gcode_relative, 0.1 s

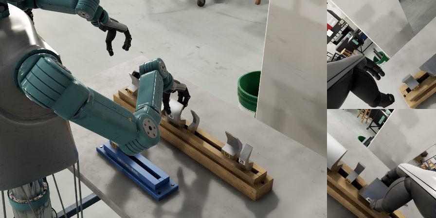R 532 -43 133, 0 0 -100, 99 12 0, 34, tips 16 22 125, 21 70 126, 4 71 125. L 489 247 246, 0 0 -100, -99 -12 0, 50, tips 15 -14 124, 21 -79 125, 4 -79 125. Base. Camera -308 -1203 1111, 47 68 -57, 82 -57 -1

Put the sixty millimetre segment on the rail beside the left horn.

T1 G91 G1 X-1.7 Y-0.2 Z-6.2 A0.0 B0.0 C0.0 S25.2
T1 M100 (thumb) 0.0 2.0 0.0
T1 M100 (index) 0.0 -2.0 0.0
T1 M100 (middle) 0.0 -1.7 0.0
T2 G91 G1 X0.0 Y0.0 Z0.0 A0.0 B0.0 C0.0 S50.1
